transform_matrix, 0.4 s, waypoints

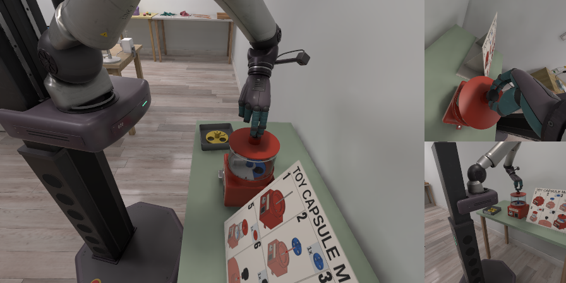R 480 94 979, 0 0 -100, 1 -100 0, 23, tips 11 26 124, 24 64 125, 6 64 125, -10 43 56, -22 42 51. Base. Camera 454 -388 1293, -15 77 -61, 98 22 3
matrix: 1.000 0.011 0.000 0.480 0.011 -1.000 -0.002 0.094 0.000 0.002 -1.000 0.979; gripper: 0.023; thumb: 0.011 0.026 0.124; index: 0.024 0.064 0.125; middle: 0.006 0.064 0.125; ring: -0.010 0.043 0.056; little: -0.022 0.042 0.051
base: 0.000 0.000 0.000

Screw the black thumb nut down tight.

matrix: 0.543 -0.840 -0.003 0.482 -0.840 -0.543 -0.003 0.094 0.001 0.004 -1.000 0.979; gripper: 0.008; thumb: 0.019 0.052 0.116; index: 0.022 0.055 0.122; middle: 0.006 0.052 0.120
